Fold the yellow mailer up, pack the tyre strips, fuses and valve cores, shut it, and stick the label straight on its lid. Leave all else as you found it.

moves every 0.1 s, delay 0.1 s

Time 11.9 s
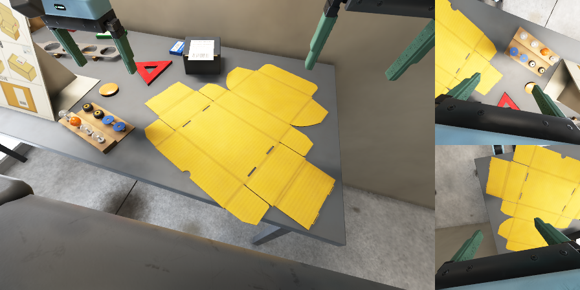C557 R554546312500600500402500522110e609503259 L443561336500600499402500521110e384518288 E513557

hold
R500498500e501503502 L500498500e500503501
R500492500e502507506 L500492500e500507504
R500484500e501505507 L500484500e501505505
R500478500501500500500e499500507 L500478500501500500500e502501505
R500473499e497496506 L500473500e504497505
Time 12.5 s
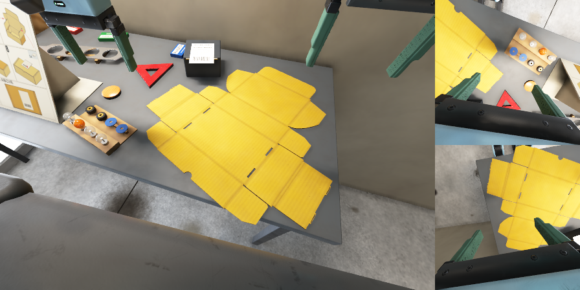C557 R554545313500600500402500522110e610508262 L443560336500600499402500521110e384523290 E513557

R500477499e497493504 L500477500e503494503
R500483500e497491503 L500483500e502492502
R499482501e497489502 L500482500e502490501
R500480500e497488502 L500480500e503489501
R500480499e497486501 L500480500e503488501
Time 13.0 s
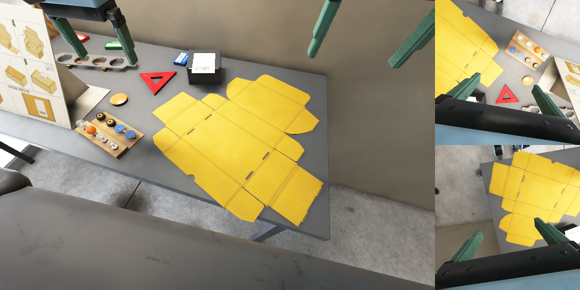C557 R555543316500600500402500522110e609515267 L444558340500600500402500522110e387531295 E513557

R500478500e497485500 L500478500e503487500
R500479500e496484500 L500478500e503487500
R500481500e497486499 L500481500e504488500
R500482500e496487500 L500483500e504490500
R500483501e496487499 L500483500e505491500
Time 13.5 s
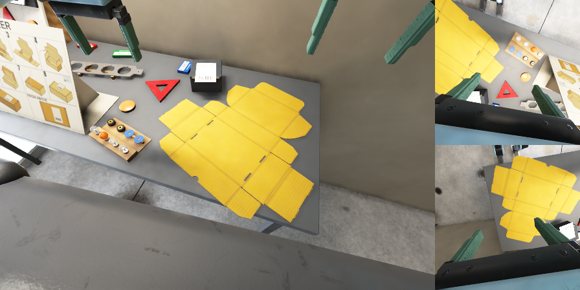C557 R556544320500600500402500522110e608520271 L445559344500600500402500522110e390536300 E513557

R500489501e497490499 L500489500e504491498
R500496501e498496500 Le502492497
R500502501499500500500e498501501 L500502501499500500500
Re499504502
hold
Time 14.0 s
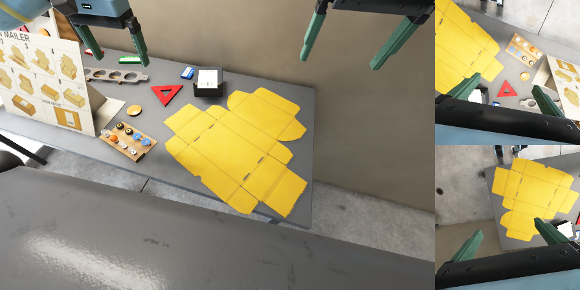C557 R557550325500600499402500522110e608525275 L446565348500600499402500522110e392541303 E513557

hold
hold
E509495
E533482
E564466
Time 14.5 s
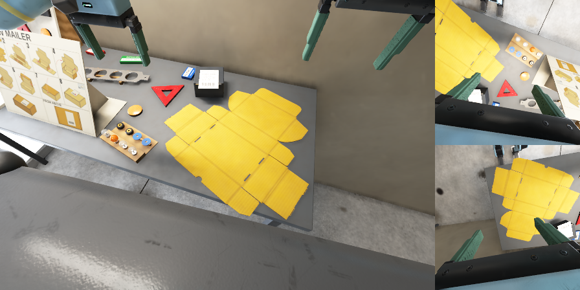C557 R557549324500600499403500523110e608525274 L447564348500600499403500522110e393541304 E513556

E589452
E595449
E580457
hold
hold
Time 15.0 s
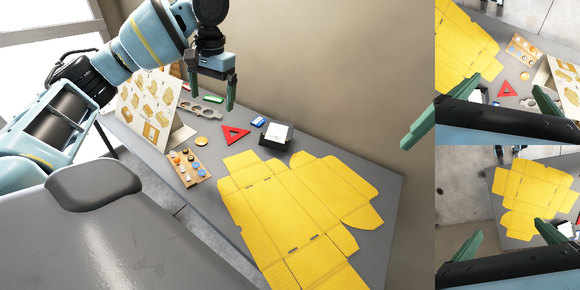C544 R592554289500600499421500562110e616530223 L502569358500600499421500562110e435546341 E539543

hold
hold
hold
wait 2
R500497500 L500497500
R500489499501500499500e498495500 L500489499501500500500e499490498
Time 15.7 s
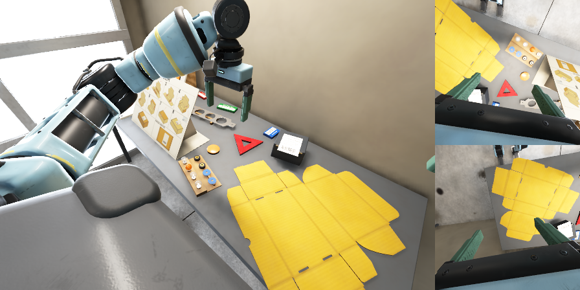C542 R595555285500600499424500566110e616530218 L508569358500600499424500565110e440546344 E541541

R499479499e494487499 L499479499501500499500e499481495
R498472498501500499500e491477498 L499471499501500499500e499475493
R499474499e490477497 L499475499e501477492
R500482500e490481497 L500482500e502481492
R501491502e490484496 L501491501e501484491
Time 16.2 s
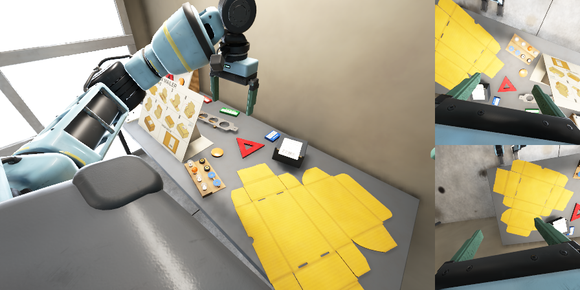C542 R599553290501600501424500566110e618533223 L513568363501600500424500565110e445548347 E541541

R502503503499500501500e494496499 L502503502499500501500
R502506502
R502506501499500501500
hold
L499497499
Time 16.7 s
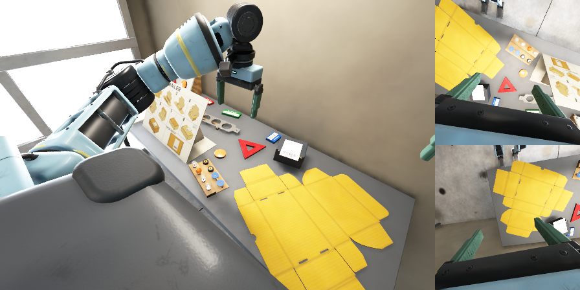C542 R603558294499600499424500565110e618534225 L516572367499600499424500565110e448549348 E541541

R499498499 E498501
E482513
E455532
E430550
E423555
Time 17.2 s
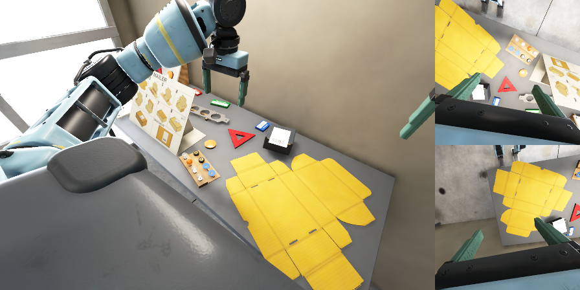C546 R595556305500600500418500557110e617532238 L501571368500600499418500557110e436547343 E535546

E440543
L500499500
hold
hold
hold
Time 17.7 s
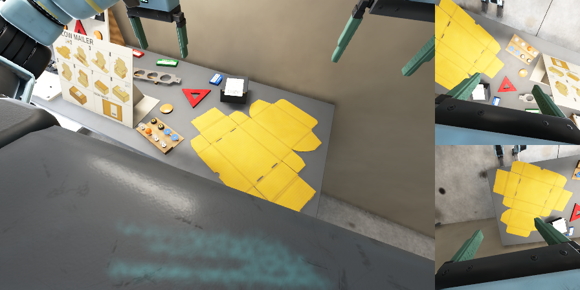C557 R573552327500600500406500535110e611529268 L467567366500600499406500535110e410543325 E521556

hold
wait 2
B500501494
B500503480
B499505462
B499506448
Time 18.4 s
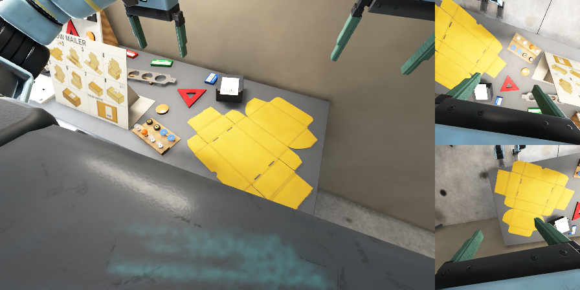C557 R573552327500600500406500535110e611529268 L467567366500600499406500535110e410543325 E521556

B499507441
B500507442
B500507451
B500505466
B500502484
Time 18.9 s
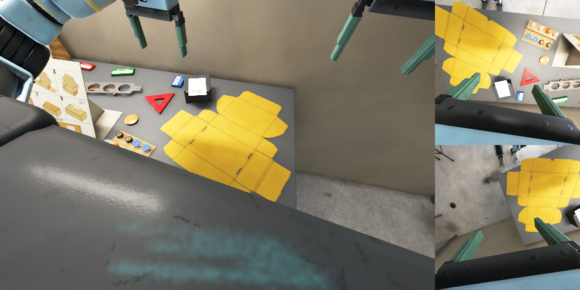C557 R573552327500600500406500535110e611529270 L467567366500600499406500535110e409543323 E521556

hold
hold
hold
hold
R467499516507507517488e500495499 L506525509501503498483e495500498
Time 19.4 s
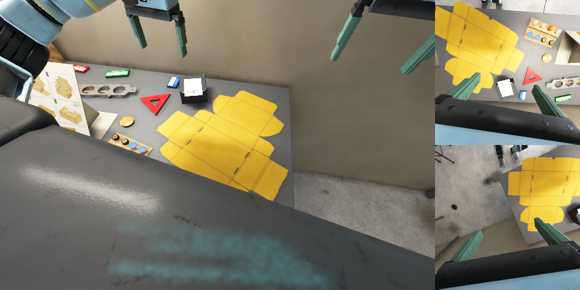C557 R573552327500600500406500535110e611529268 L467567366500600499406500535110e410543324 E521556

R434495532513515535476e500502501 L511549517503506496465e493504497
R425485534512518543500e498515505 L512559520503508495500e496515498
R427473530508518544482 L513558521503508494472e501522500
R434460526504518545500 L514558521504508494500
R440453522501517546488 L514559519504508495484
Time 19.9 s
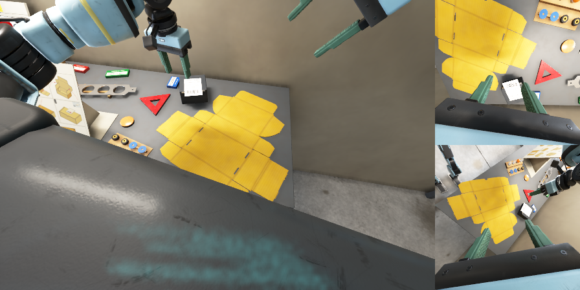C557 R544546340449583521433446552074e610533270 L472590373507600503410505544061e409548324 E521556

R449443517497515547500 L513557518504507495500
R457438514494512548489 L511556517503506495495
R465434512491510547500 L510555514502504496500
R471432509489508547490 L508552511502502498500e515520500
R475429506487505547500 L506547508e514517499
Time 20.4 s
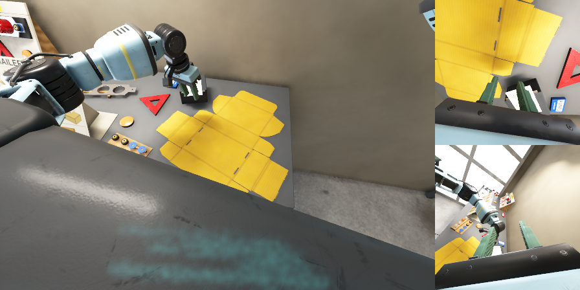C557 R516512350409515538516429568044e603545275 L478623383516598507417510555040e414562324 E521556

R478435502484501545500 L504540506e513516499
R481463494475492538500 L502529503
R483491487468484530500 L501514502
R486504485464479525500 L501505501
R487506486464478522500
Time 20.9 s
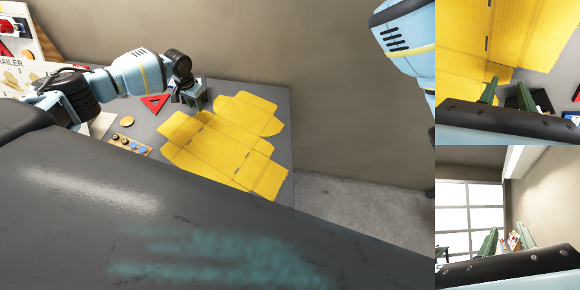C557 R506492348411470535539490591040e593552280 L480639385516598508417510555040e421569324 E521556

R488506488464478521500
R488507489463478520500
R490509492462478519500
R492510495462478518500
R493513499461479517500
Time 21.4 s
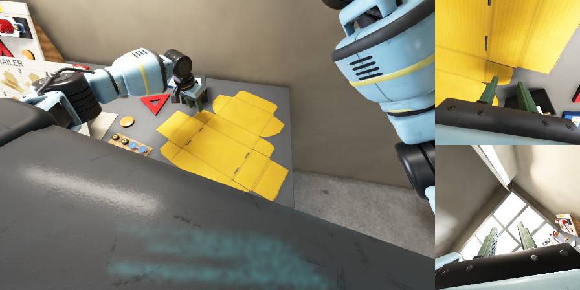C557 R499496342414456524491561579040e589561280 L480639385516598508417509555040e421570324 E521556

R493516502461480516500
R495521507460482515500
R497527512458484514500
R501535519457487513500
R506543525456491512500
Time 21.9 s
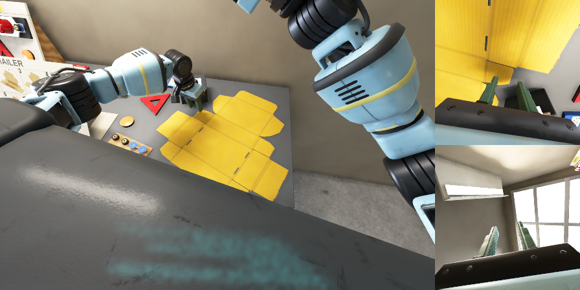C557 R497507345419452532451587507040e589568279 L480639385516598508417509555040e421570324 E521556

R515554532456497510500
R525559537456503510500
R533544539460509516500
R536525539463514523500
R538524538464517525500
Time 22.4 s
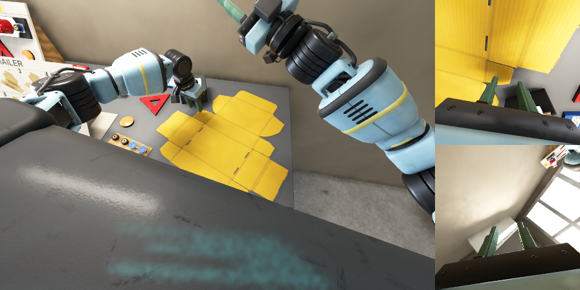C557 R508533364432469567429550451040e597570274 L479639385516598508417509555040e420570324 E521556

R537530533467517523500
R524521519480511514500
R508507506493504505500
hold
hold
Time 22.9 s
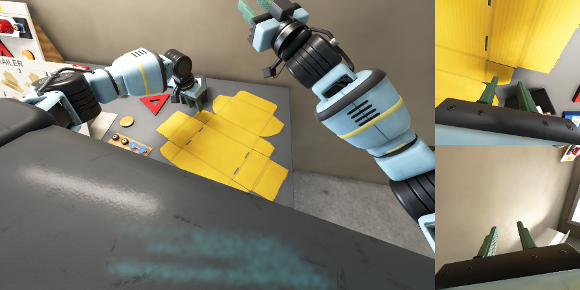C557 R521542375453484587412509454040e595575273 L479639385516598508417509555040e421570324 E521556

R500499500
hold
R501499500
hold
R500499500
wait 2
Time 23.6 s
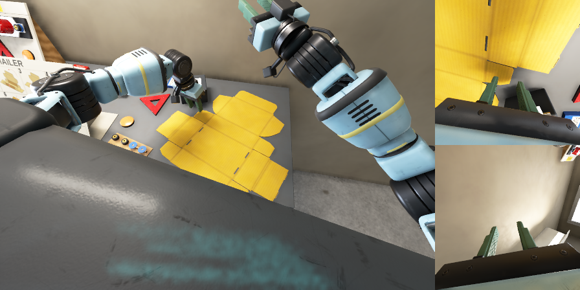C557 R521542375453484587412509454040e595575273 L480639385516598508417509555040e421570324 E521556

hold
R517524509484508509500
R534550515468517517500
R538566509461520517500
R535571498460520515500e498508496
R531575483458520512500e500506496
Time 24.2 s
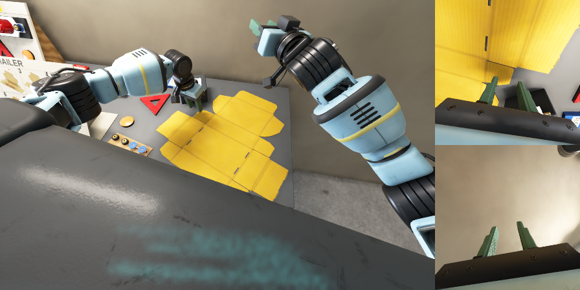C557 R532560379472513595406478475040e594580272 L480639385516598508417509555040e421570324 E521556

R528576471457519509500e500506497
R523573457456517507500e500506497
R519566446456515504500
R517556434456513501500 L500499500
R515549431458511499500
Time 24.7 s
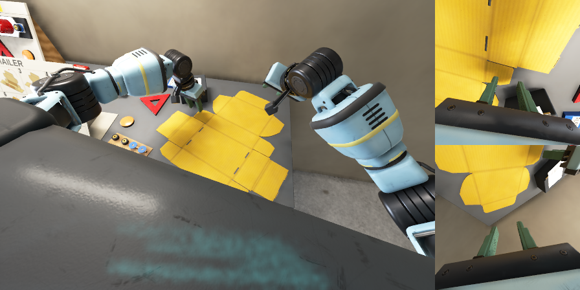C557 R545596364492572569411464528040e594583269 L480639385516598508417509555040e421570324 E521556

R510543454471507499500
R506543481486503499500
R505544493493502499500
R505542495496502499500e499511492
R503538496497501500500
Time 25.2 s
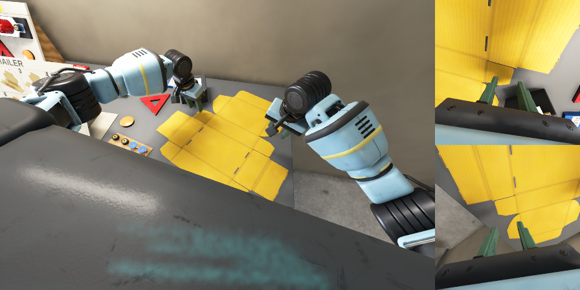C557 R551622340500597524417486553040e593590265 L480639385516598508417509555040e421570324 E521556

R503533496497501500500
R502524497
R501513499499500500500
hold
hold
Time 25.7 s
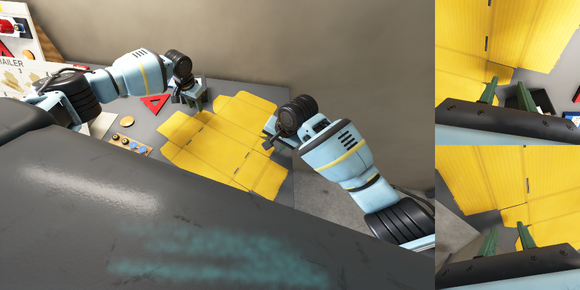C557 R553639338501598519418490556040e592595262 L480639385516598508417509555040e421570324 E521556

hold
R498517501 L503514500
R497532501 L505526500
R496529501 L506525498
R496514503 L505513498
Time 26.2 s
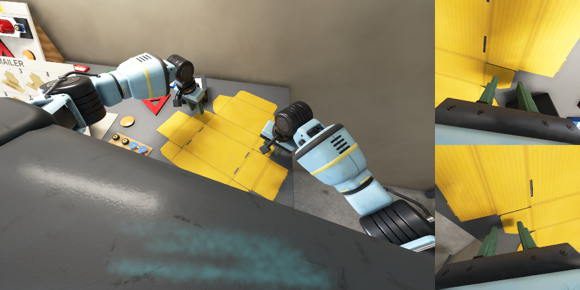C557 R552647338501598518418490556040e590597262 L481645385516598507417510555040e423573324 E521556

R493507505 L507506495
R489507508 L509504494
R488505508 L508501497
R489503507501499502500 L504498500
R490496507501499501500 L504492500501501501500
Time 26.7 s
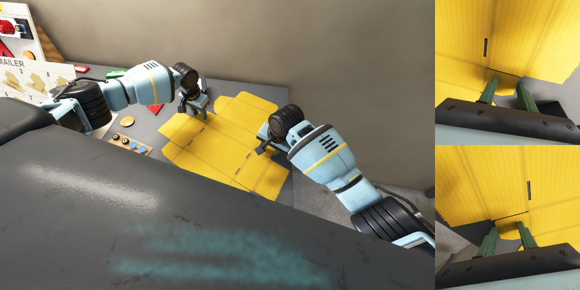C557 R551649339504599516418494556043e586597264 L483649384516598508417508555041e425575324 E521556

R490488506500499500500 L505484499502501502500
R489479507500499499500 L510477494502500502500
R488476506501499499500 L512477492501500501500
R499488498504500505500e512500495 L501490500497501496500
R512505490507500511500 L487507509493501490500
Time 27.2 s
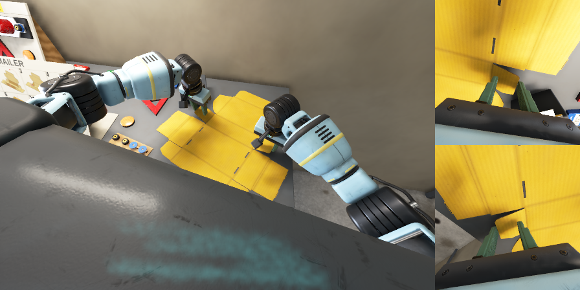C557 R548642341508599514417499556042e584593268 L485640383510599513417502555041e423571325 E521556

R513516491508500512500 L487517509492500488500
R503517499508500511500 L497517503493500488500
R492513505505500508500 L507513495495500492500
R488505508503500505500 L512504492497500496500e503501500
R486493509503499504500 L513492492498500497500
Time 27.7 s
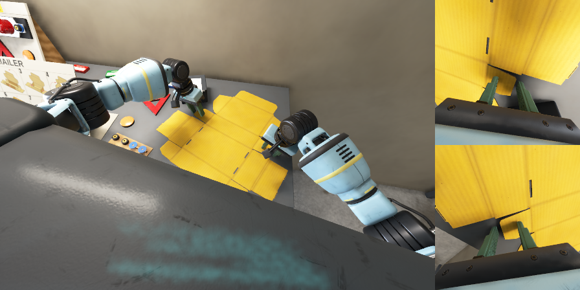C557 R551648339491596525419478555041e592600258 L482646385528596501419523554040e424575323 E521556

R487484509503499504500 L512483492497500496500
R482477511504499505500 L517480488496501495500
R480478512503500505500 L518480488497501496500
R478481514503500505500 L520481487497500496500
R476484516503500504500 L524485484497500496500
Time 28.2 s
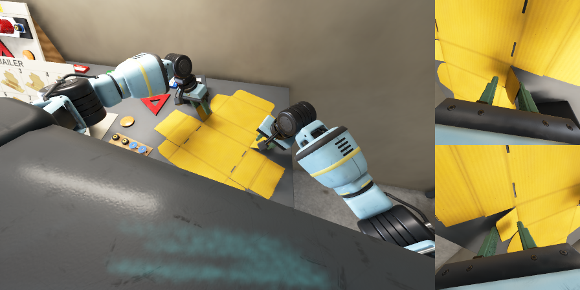C557 R545641343485595529421471554041e589598261 L488639380533594497421529554040e422573323 E521556

R475491517503500504500 L526493482497500496500
R475500517503500504500 L525500483497500496500
R478510515503500504500 L522510485497500496500
R482517513503500504500 L518517488498500496500
R488522509e489502502 L512522492e507509498
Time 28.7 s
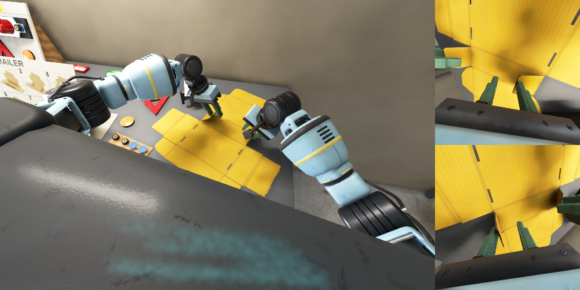C557 R531638352478591534424462552041e580596266 L502636371540591492423538551040e425575323 E521556

R493523505 L507523496499500499500
R496518503 L504518498
R500518500 L500512500500500501500
R505507496497500497500 L495498504502500504500
R511493491494500493500 L488483508504500508500
